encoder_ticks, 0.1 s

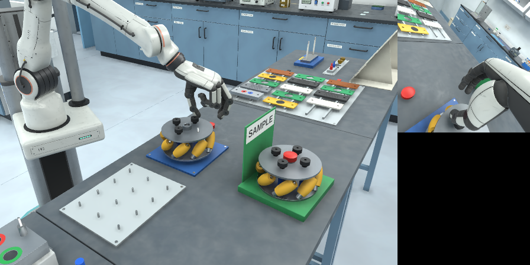R joints -37 14 104 21 27 -44, 537 447 120, 6 8 -100, 60 80 10, 56, tips 26 28 177, 34 105 178, 9 105 178, -14 58 93, -31 55 84. Torso joints 464. Camera 1399 -118 616, -75 45 -48, 53 85 -2
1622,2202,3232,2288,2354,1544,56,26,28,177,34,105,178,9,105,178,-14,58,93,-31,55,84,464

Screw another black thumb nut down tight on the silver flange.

1642,2219,3209,2326,2373,1477,50,21,34,176,34,104,178,9,105,178,-14,58,93,-30,55,84,464
